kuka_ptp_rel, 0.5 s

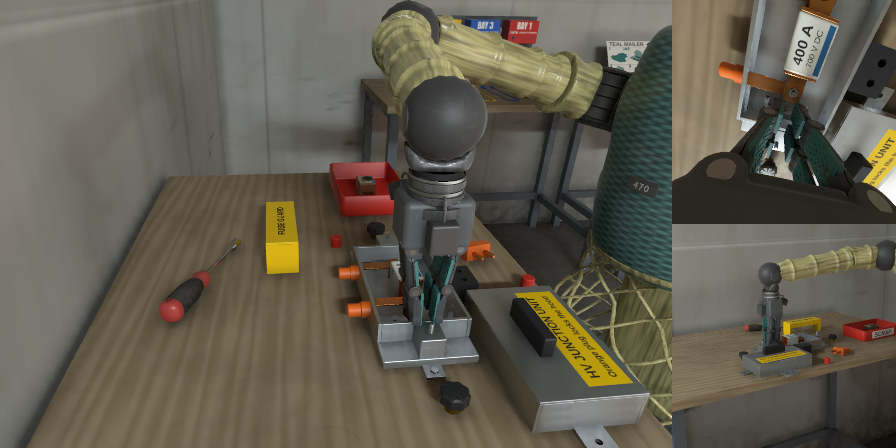R joints 107 13 77 81 -72 -83 -6, 795 124 58, -1 0 -100, -95 32 1, 13. Torso joints 493. Base. Camera 1116 523 409, -40 -80 -44, -90 43 2

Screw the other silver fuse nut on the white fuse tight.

PTP_REL {A1 -0.10, A2 2.39, A3 0.44, A4 2.67, A5 -0.70, A6 -0.10, A7 -1.39}
GRIP(17.1)
SET_base({forward 0.3, left 0.0, turn_left 0.25})
